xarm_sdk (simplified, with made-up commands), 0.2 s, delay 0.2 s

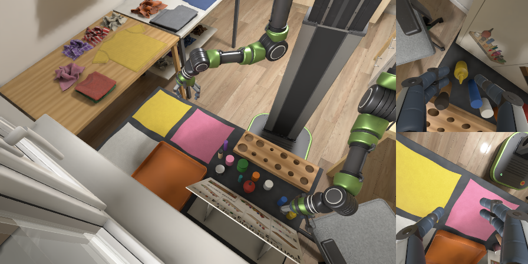R 339 -510 163, 0 0 -100, -42 91 0, 65, tips 0 -42 145, 12 41 147, -12 41 147. L 631 129 68, 0 0 -100, 37 -93 0, 46, tips 0 32 145, 12 -31 147, -12 -31 147. Base. Camera 933 -79 1000, -43 -29 -85, -46 88 -7
right.set_servo_cartesian([338.6, -510.3, 162.8, -179.8, 0.0, -155.1])
right.set_gripper_position(441)
right.move_thumb(0.0, -41.9, 145.4)
right.move_index(11.5, 40.7, 146.6)
right.move_middle(-11.5, 40.7, 146.6)
left.set_servo_cartesian([631.1, 129.4, 68.3, -179.8, 0.1, 21.9])
left.set_gripper_position(313)
left.move_thumb(0.0, 32.3, 145.2)
left.move_index(11.5, -31.3, 146.7)
left.move_middle(-11.5, -31.3, 146.7)
base.move(0.0, 0.0, 0.0)

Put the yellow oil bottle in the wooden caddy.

right.set_servo_cartesian([338.6, -510.3, 162.7, -179.9, 0.0, -155.1])
right.move_thumb(0.0, -42.1, 145.4)
right.move_index(11.5, 40.3, 146.4)
right.move_middle(-11.5, 40.3, 146.4)
left.set_servo_cartesian([631.7, 129.5, 44.7, -179.8, 0.0, 22.0])
left.set_gripper_position(316)
left.move_thumb(0.0, 32.5, 145.3)
left.move_index(11.5, -31.5, 146.7)
left.move_middle(-11.5, -31.5, 146.7)
